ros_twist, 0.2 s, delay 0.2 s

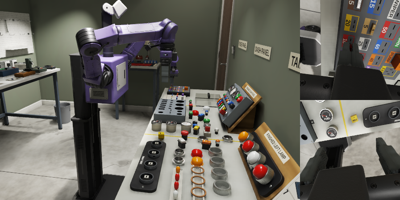R 431 -310 304, 0 0 -100, 0 -100 0, 94. L 394 576 69, 0 0 -100, 100 0 0, 4. Base. Camera 535 -1384 520, -16 94 -29, 99 17 1

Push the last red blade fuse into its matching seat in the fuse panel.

right_twist: {linear: {x: 0.000, y: 0.000, z: 0.000}, angular: {x: 0.00, y: 0.00, z: 0.00}}
right_gripper: {position: 0.094}
left_twist: {linear: {x: 0.000, y: 0.000, z: 0.000}, angular: {x: 0.00, y: 0.00, z: 0.00}}
left_gripper: {position: 0.000}
cmd_vel: {linear: {x: 0.000, y: 0.000}, angular: {z: 0.00}}
